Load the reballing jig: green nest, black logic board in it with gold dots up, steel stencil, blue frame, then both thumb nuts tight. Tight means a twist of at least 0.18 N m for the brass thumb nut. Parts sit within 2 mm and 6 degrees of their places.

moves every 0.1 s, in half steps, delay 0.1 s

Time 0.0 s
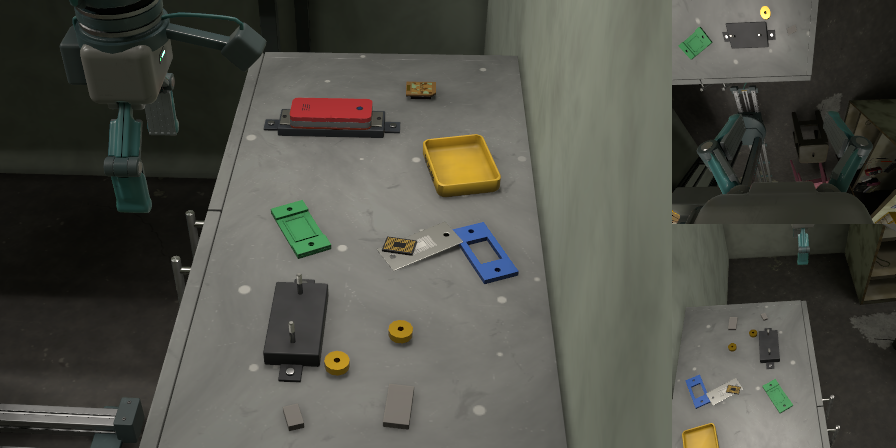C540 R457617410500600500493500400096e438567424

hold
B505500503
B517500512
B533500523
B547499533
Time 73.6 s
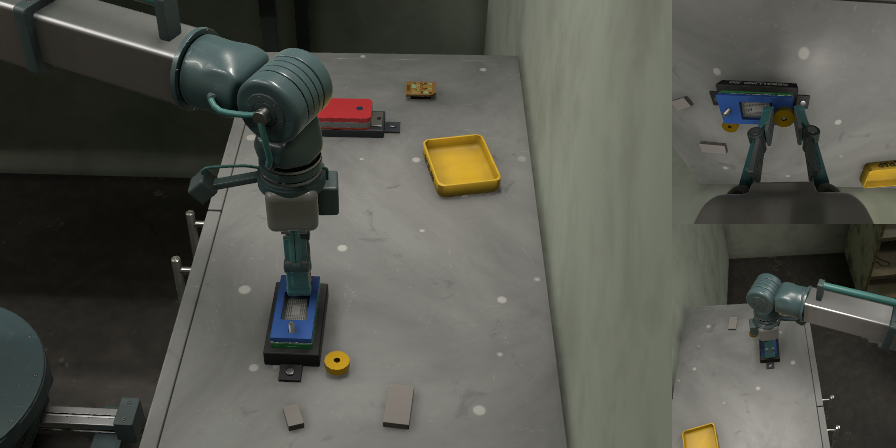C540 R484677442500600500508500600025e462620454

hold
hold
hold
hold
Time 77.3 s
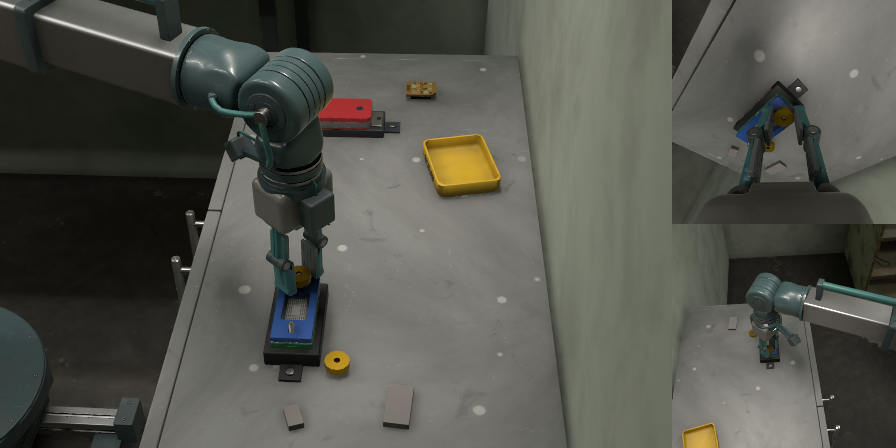C540 R484677442500600500572500569027e462619454

R500500500500620500500
R500500500500642500500
R500500500500650500500
R500500500500652500500
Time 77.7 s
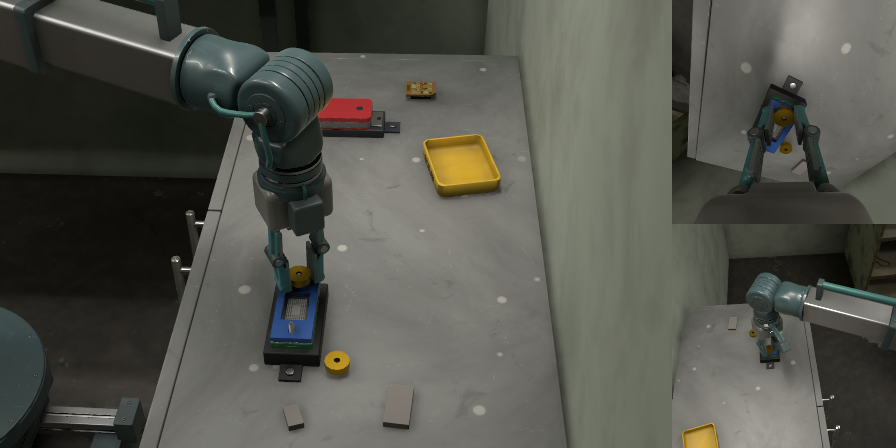C540 R484677442500600500595500531026e462619454

R500500500500654500500
R500500500500654500500
R500500500500654500500
R500500500500652500500
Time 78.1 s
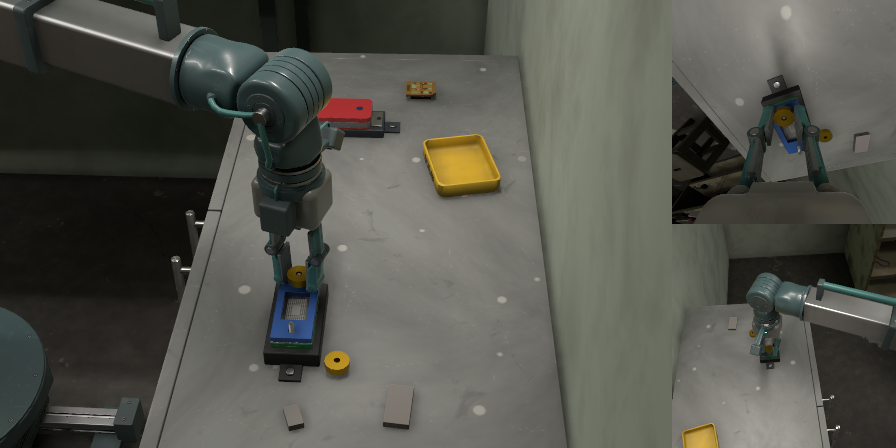C540 R484677442500600500588500453026e462619454

R500500500500652500500
R500500500500654500500
R500500500500654500500
R500500500500654500500
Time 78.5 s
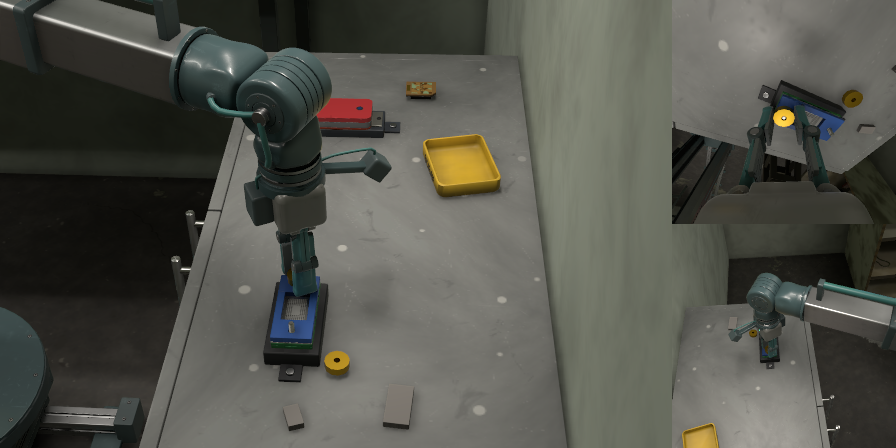C540 R484677442500600500528500404026e462620454

R500500500500654500500
R500500500500654500500
R500500500500654500500
R500500500500654500500
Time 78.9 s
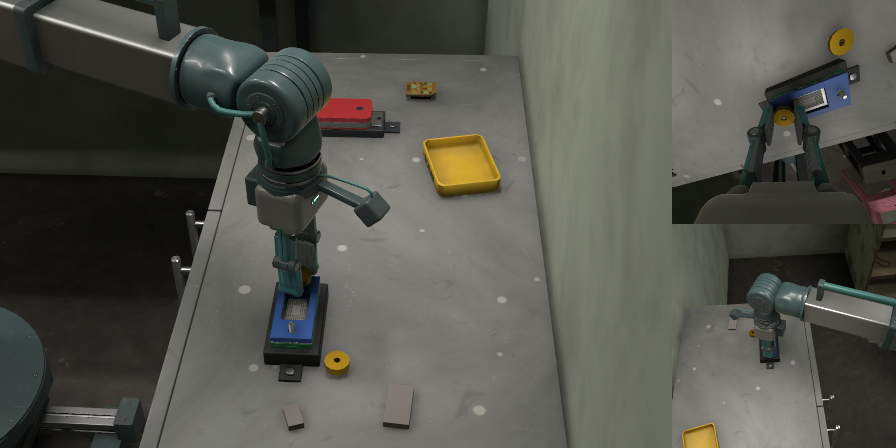C540 R484677442500600500449500414026e462620454

R500500500502654500500
R500500500502652500500
R500500500502652500500
R500500500500650500500
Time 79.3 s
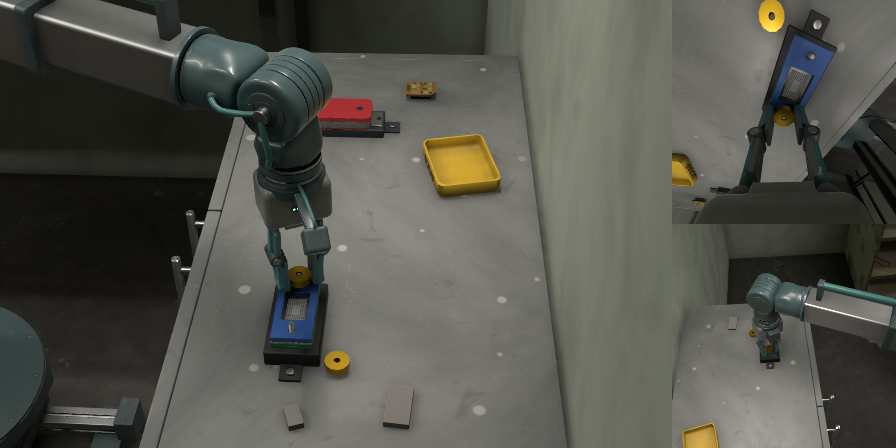C540 R484677442500600500403500477026e462620454

R500500500500640500500
R500500500500624500500
R500498500500600500500
R500498500500578500500
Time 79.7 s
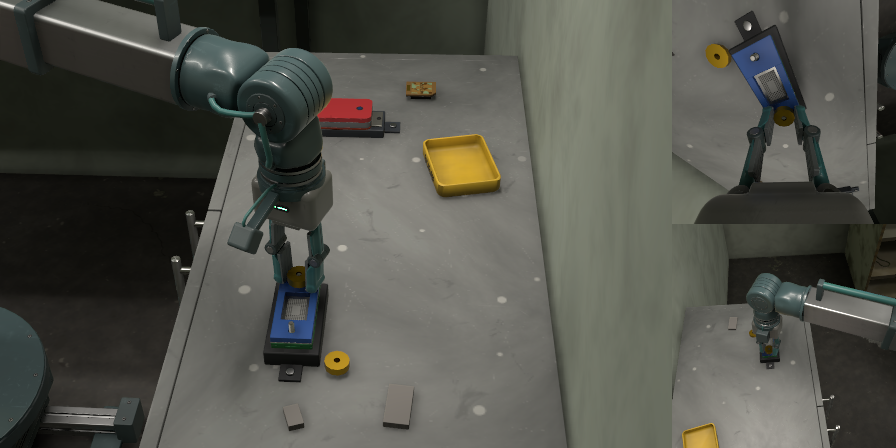C540 R484677442500600500413500549026e462620454

R500498500500550500500
hold
hold
hold
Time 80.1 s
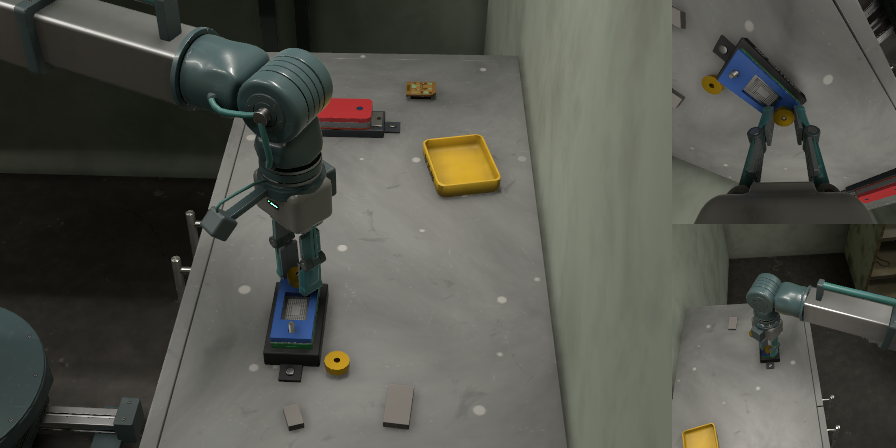C540 R484677442500600500434500575025e462620454

hold
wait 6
R500498500500502500510
hold
hold
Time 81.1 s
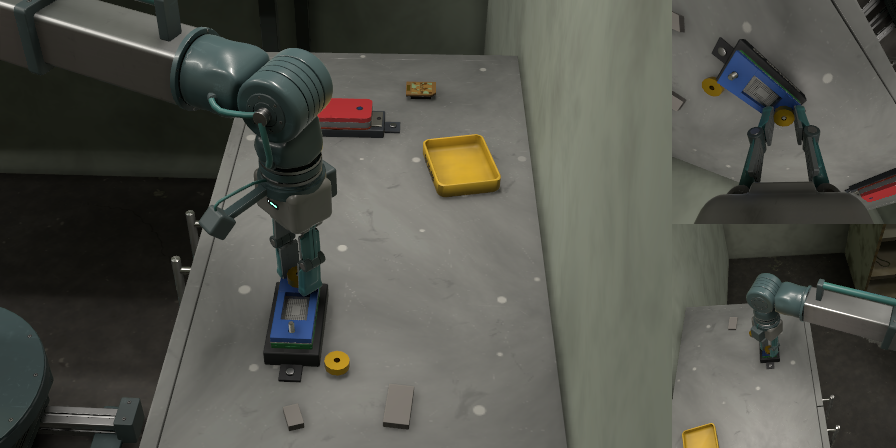C540 R484677442500600500435500576025e462620454

hold
hold
hold
hold
hold
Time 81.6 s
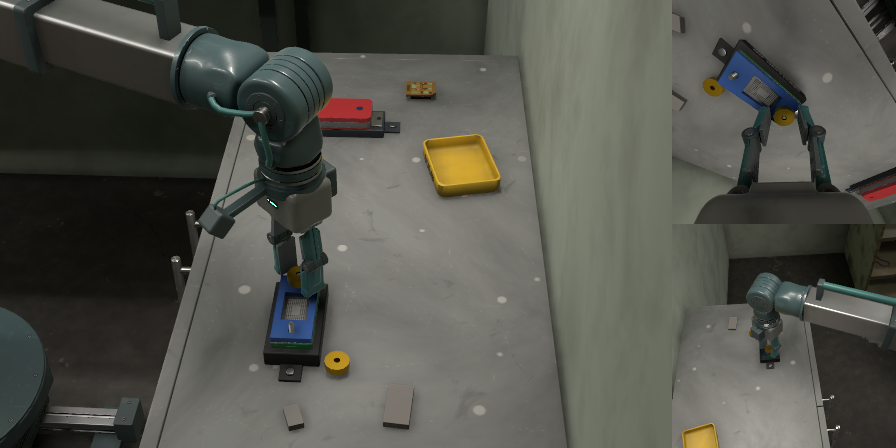C540 R484677442500600500436500577035e462619454

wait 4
R500488500500498500500
R500476498500496500500
R501460494500488500500
R504456489500478500500
R507464483500466500500
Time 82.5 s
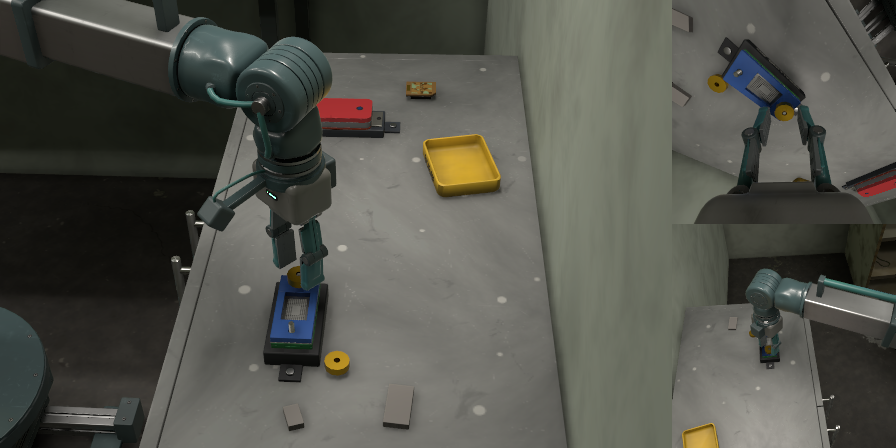C540 R484673441500600500433500574035e462617454

R511476480500458500500
R510488476500452500500
R510496476500448500500
R510498474500448500500
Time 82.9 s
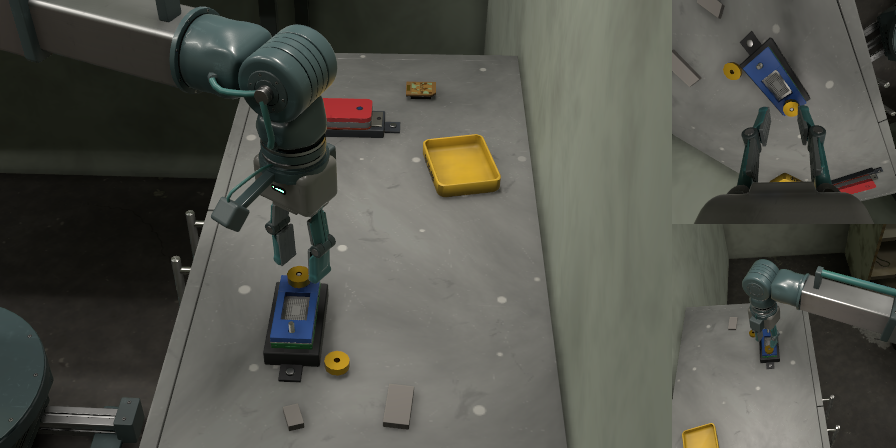C540 R486669438500600500419500558035e464613451

R510500474500448500500
R512500474500448500500
R512500474500448500500
R512500474500448500500
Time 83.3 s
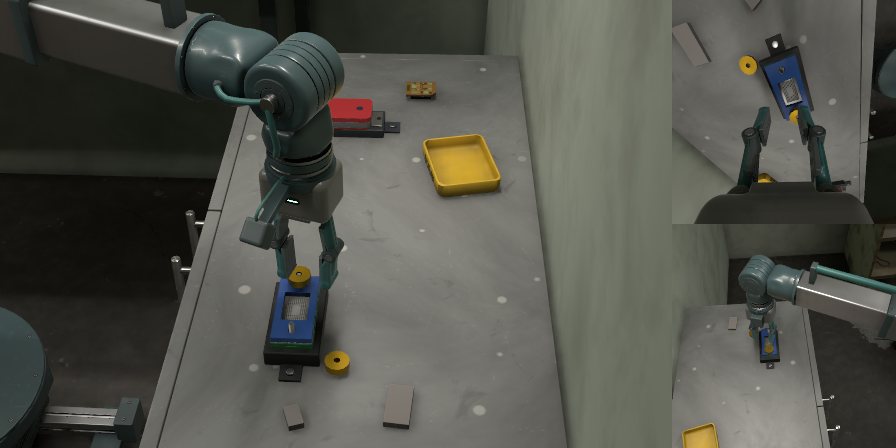C540 R487669434500600500406500534035e465613447

R510500474500448500500
R510500474500446500500
R510500474500446500500
R512500476500446500500
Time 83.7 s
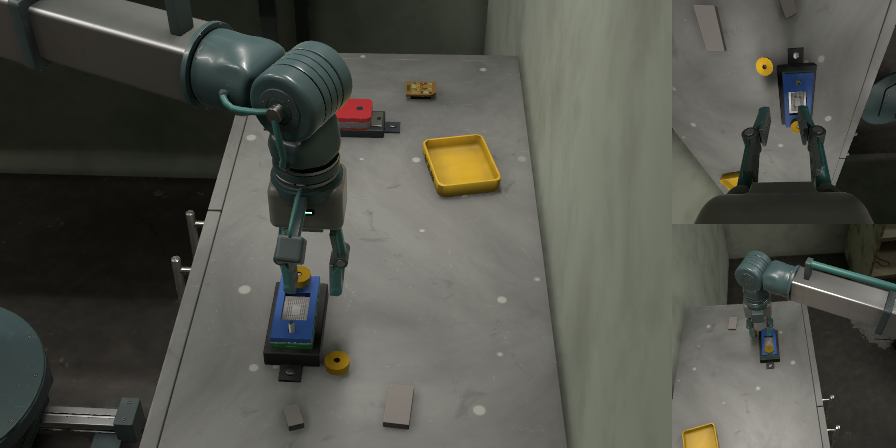C540 R489669431500600500400500510035e467613443

R512500476500448500500
R512500476500448500500
R510500474500448500500
R510500474500448500500
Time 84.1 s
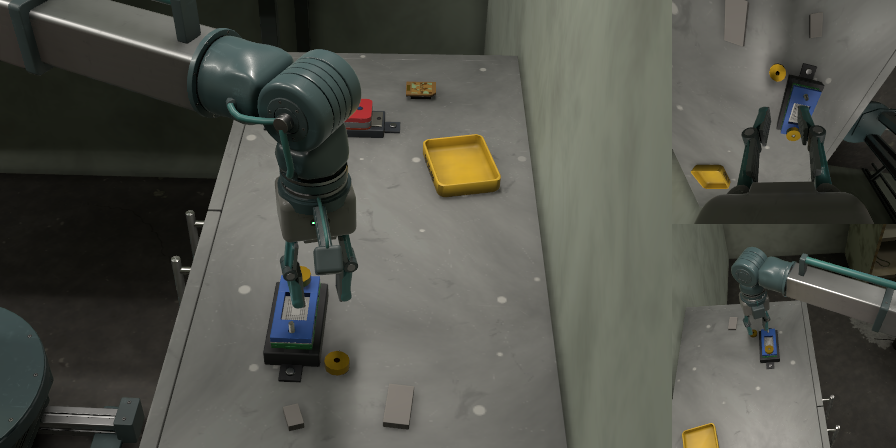C540 R491669426500600500402500478035e469613440

R510500474500448500500
R512500474500448500500
R512502474500448500500
R512510474500448500500
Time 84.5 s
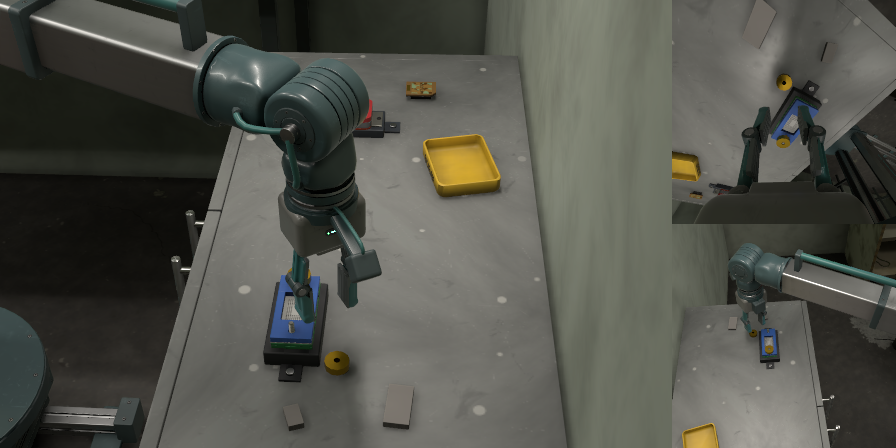C540 R492669422500600501412500452035e471613436

R510522474500450500500
R509544478500456500500
R508562485500466500500
R505564491500478498500
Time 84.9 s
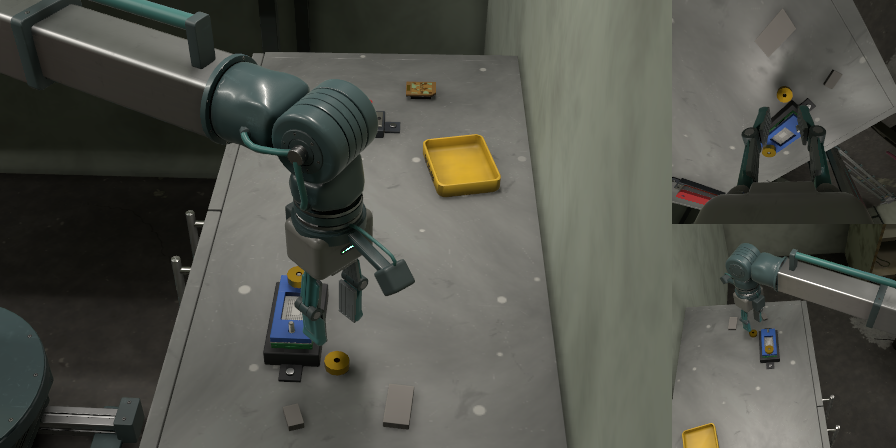C540 R494672419500600501426500433035e473615432

R503554495
R502534498
hold
R500508500
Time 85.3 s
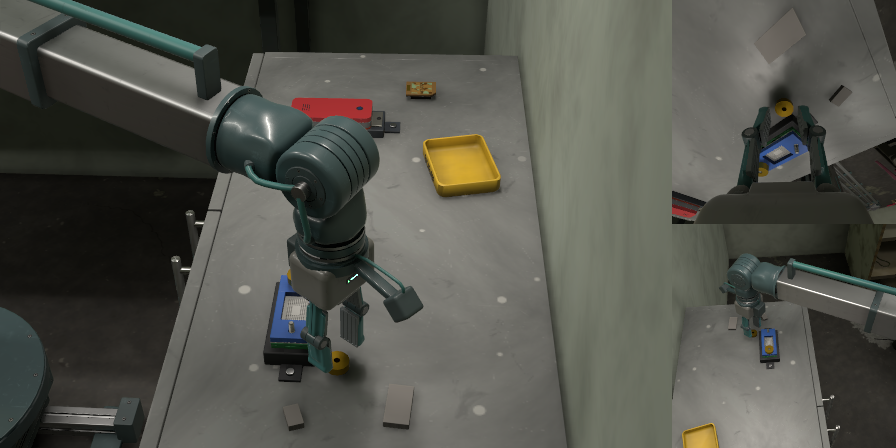C540 R495681418500600501433501426036e473623431

hold
hold
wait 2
R500508500
R500516500
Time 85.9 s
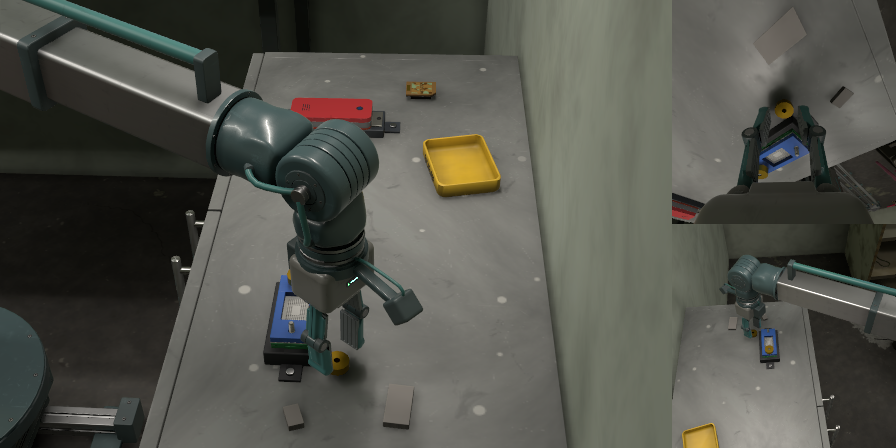C540 R495681418500600500433501426036e473624431

R500524500
R498528500
R498522500
R500516500500498500481
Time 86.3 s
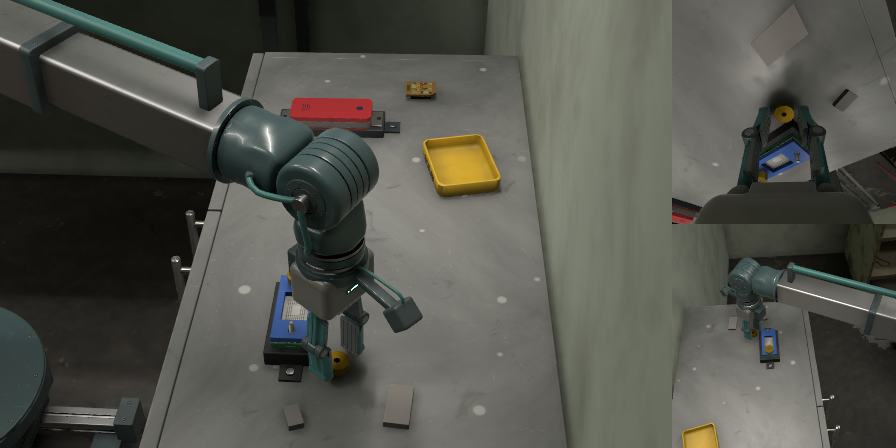C540 R494684418500600500433501426035e473626431

hold
hold
R500502500
hold
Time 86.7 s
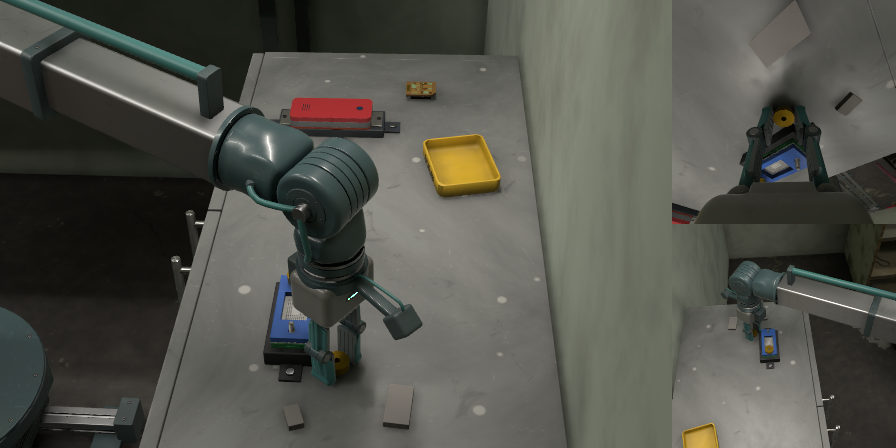C540 R494686418500600500433501426025e473628431

hold
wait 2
R500490500
R500476500
R498452500
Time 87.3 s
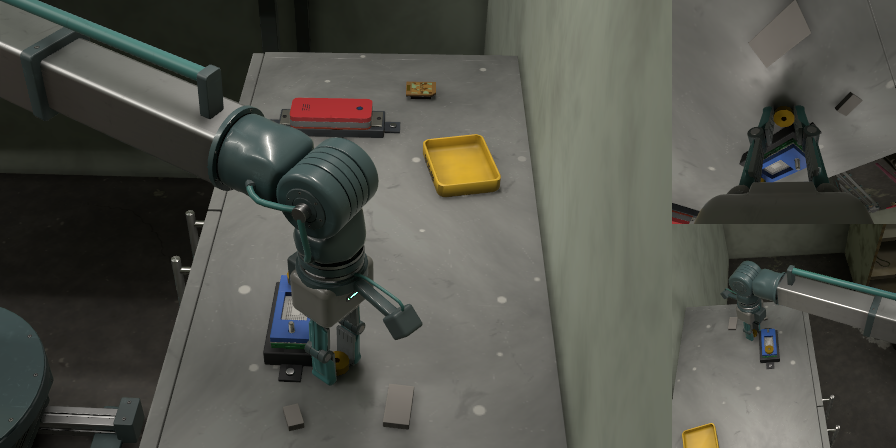C540 R494686418500600501433501426025e473628431

R490434503500496500500
R474426512500486500500
R455430521500476500500
R445450525500470500500
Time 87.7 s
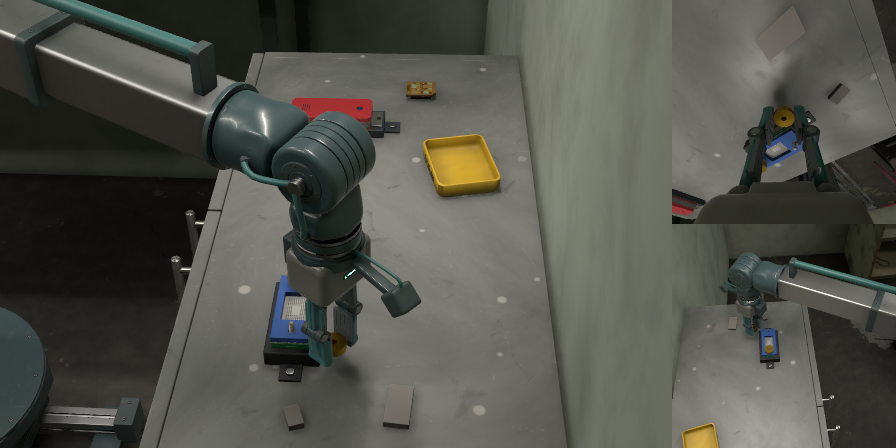C540 R493678418500600500435501424025e472621432

R443474525500470502500
R457494521500476502500
R470504515500484500500
R481506509500490500500
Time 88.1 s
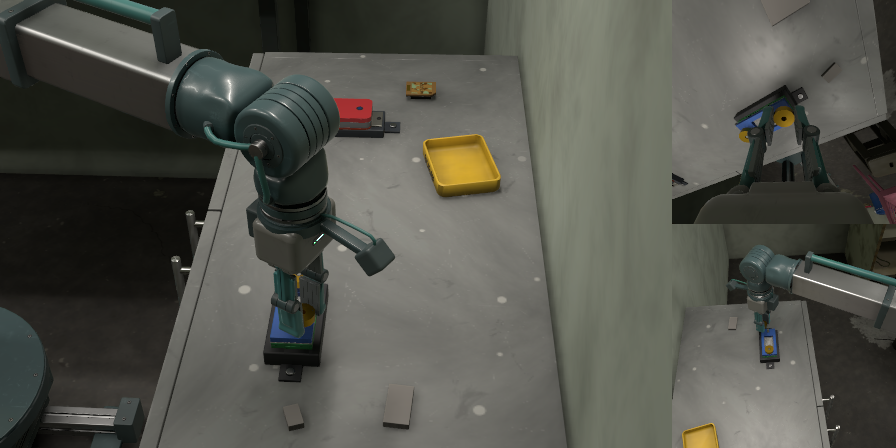C540 R485672422500600500447500415025e464615436

hold
hold
R498502500
hold
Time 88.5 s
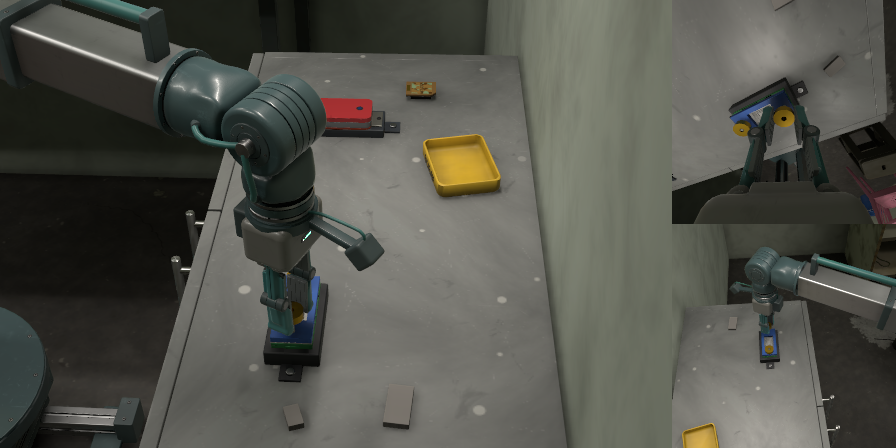C540 R483673423500600500451500413025e462616437

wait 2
R500508500
R498514500
R498518500
R498518500
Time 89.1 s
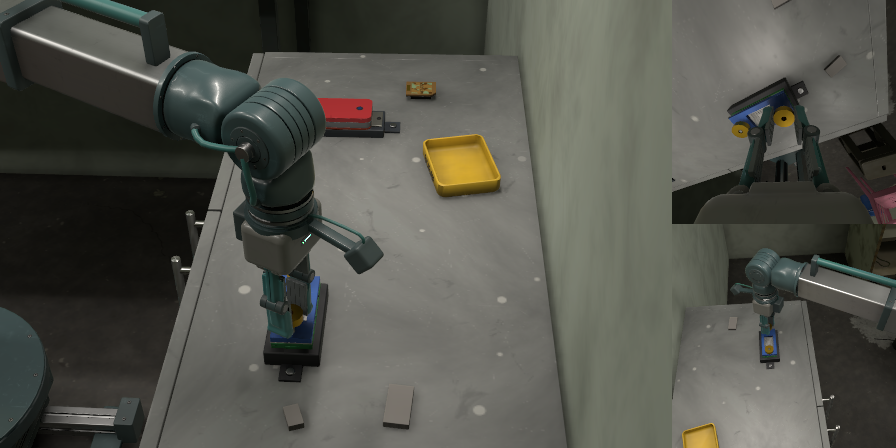C540 R483674423500600500451500413025e462617437

R500514500
R500512500
hold
hold
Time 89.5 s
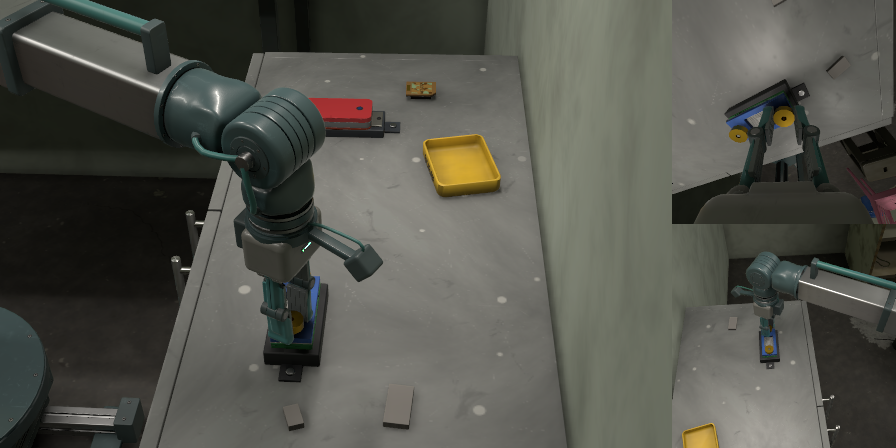C540 R483676423500600501451501413025e462619437

R500504500500542500500
R500504500500582500500
R500504500500618500500
R500504500500634502500
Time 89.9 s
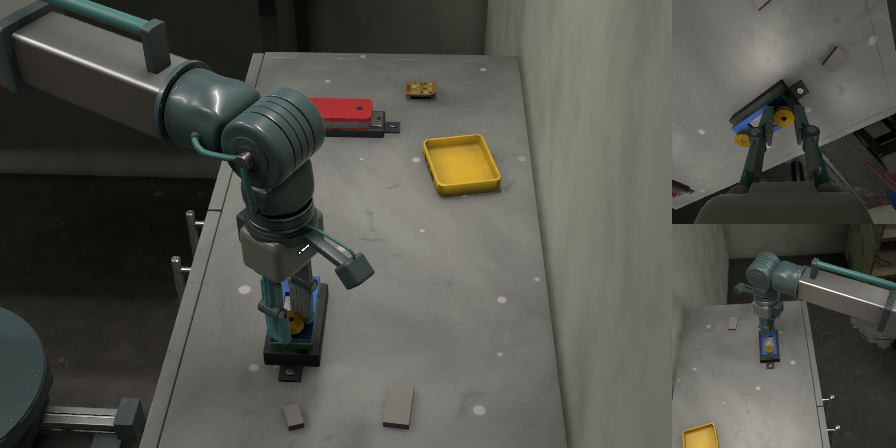C540 R483676423500600500432501426025e462619437

R500504500500640502500
R500504500500642502500
R500504498500642502500
R500504498500644500500
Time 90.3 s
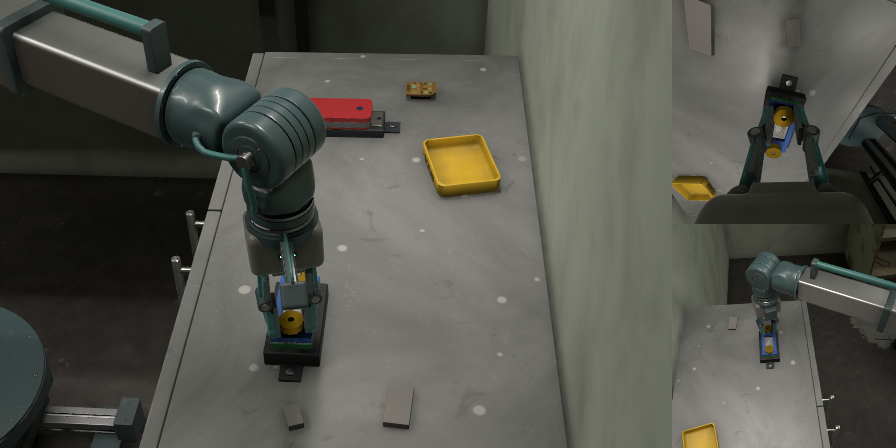C540 R483676423500600500401500490025e462619437

R498504498500644500500
R498504498500644500500
R498504500500644502500
R498504500500644502500
